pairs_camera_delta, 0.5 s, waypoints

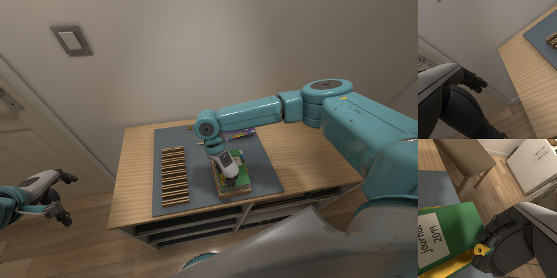R 52 127 590, -11 52 84, 62 70 -35, 23, tips 15 28 124, 24 66 126, 6 66 125. L -357 153 428, 0 64 77, 39 71 -59, 96, tips 15 12 123, 21 -106 124, 4 -106 125. Base. Head -23 50. Camera 663, 0 -64 -77

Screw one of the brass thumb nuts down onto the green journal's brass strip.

R: position x=-1 y=+6 z=+7 rotation rx=-5.0 ry=-19.5 rz=-36.9 grip=-1 thumb thumb_x=-1 thumb_y=+1 thumb_z=+0 index index_x=+0 index_y=+0 index_z=+0 middle middle_x=+0 middle_y=+0 middle_z=+0 | L: position x=+0 y=+0 z=+0 | base forward=+0 left=+0 turn_left=+0.0 | head pan=+0.1 tilt=+0.0
